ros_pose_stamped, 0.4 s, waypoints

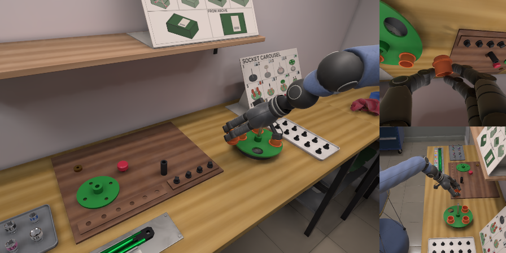R 750 -142 125, 60 23 -77, -17 97 16, 24, tips 0 -26 176, 15 28 178, -15 13 177. Base. Camera 262 327 574, 71 -43 -55, -48 -87 6
pose: {position: {x: 0.7497, y: -0.1417, z: 0.1254}, orientation: {x: -0.057, y: 0.938, z: 0.103, w: 0.326}}
gripper: {position: 0.0239}
thumb: {thumb_x: 0.0000, thumb_y: -0.0258, thumb_z: 0.1760}
index: {index_x: 0.0152, index_y: 0.0280, index_z: 0.1780}
middle: {middle_x: -0.0152, middle_y: 0.0131, middle_z: 0.1767}
base: {forward: 0.0000, left: 0.0000, turn_left: 0.000}

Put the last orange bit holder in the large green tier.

pose: {position: {x: 0.7148, y: -0.2267, z: 0.1078}, orientation: {x: -0.057, y: 0.939, z: 0.100, w: 0.324}}
gripper: {position: 0.0090}
thumb: {thumb_x: 0.0000, thumb_y: -0.0161, thumb_z: 0.1731}
index: {index_x: 0.0152, index_y: 0.0140, index_z: 0.1741}
middle: {middle_x: -0.0152, middle_y: 0.0141, middle_z: 0.1777}
